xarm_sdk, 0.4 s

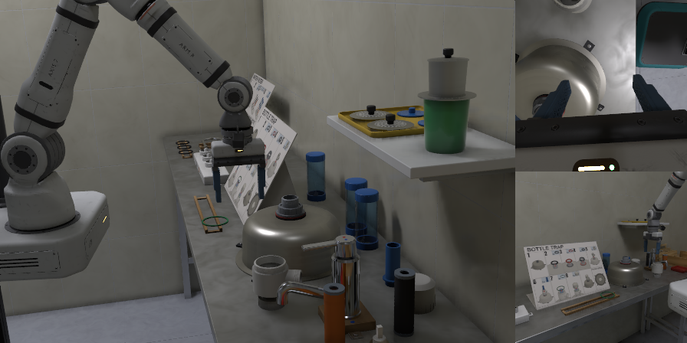R 512 -37 1006, -1 0 -100, -99 -13 1, 84. Base. Camera 541 -1383 1450, 1 96 -28, 100 -2 -5
arm.set_servo_cartesian([511.9, -37.4, 1006.4, 179.3, 0.0, -82.7])
arm.set_gripper_position(648)
base.move(0.0, 0.0, 0.0)

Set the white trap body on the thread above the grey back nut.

arm.set_servo_cartesian([529.0, -75.2, 1000.8, 179.5, 0.1, -41.1])
base.move(-0.3, 0.0, 0.0)
